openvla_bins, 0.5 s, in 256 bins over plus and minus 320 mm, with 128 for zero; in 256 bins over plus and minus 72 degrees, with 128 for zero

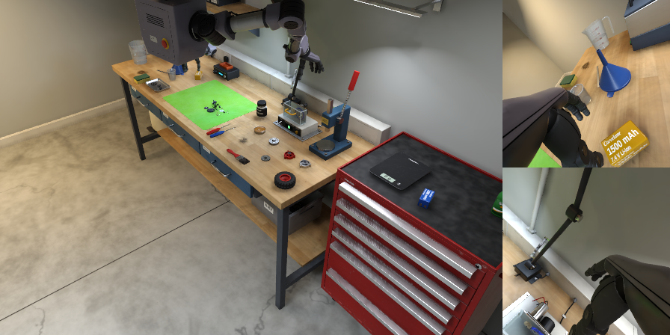R 279 -467 1957, 3 79 61, 69 -46 56, 96, tips 15 -12 123, 26 105 124, 5 106 125, -16 106 122, -40 102 103. L -389 -650 2597, 3 79 61, 99 6 -13, 64, tips 15 -7 124, 24 -86 125, 5 -87 125, -14 -86 121, -36 -87 110. Base. Camera 1152, -3 -79 -61

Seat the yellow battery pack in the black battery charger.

128 128 128 128 128 128 255 128 128 128 128 128 128 128 128 128 128 128 128 128 128 128 128 128 128 128 128 128 172 128 128 128 128 128 128 128 128 128 128 128 128 128 128 128 142 127 128
